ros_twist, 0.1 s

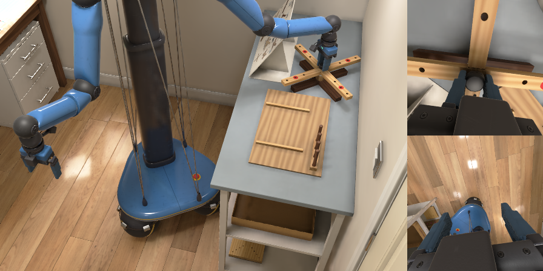R 377 -513 978, 0 0 -100, -62 -79 0, 94. L 148 759 899, 0 0 -100, 100 1 0, 34. Base. Camera 1509 -334 2229, -64 23 -73, 36 93 -1

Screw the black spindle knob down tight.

right_twist: {linear: {x: 0.000, y: 0.000, z: 0.000}, angular: {x: 0.00, y: 0.00, z: 0.00}}
right_gripper: {position: 0.094}
left_twist: {linear: {x: 0.000, y: 0.000, z: 0.000}, angular: {x: -0.02, y: -0.01, z: -2.06}}
left_gripper: {position: 0.025}
cmd_vel: {linear: {x: 0.000, y: 0.000}, angular: {z: 0.00}}
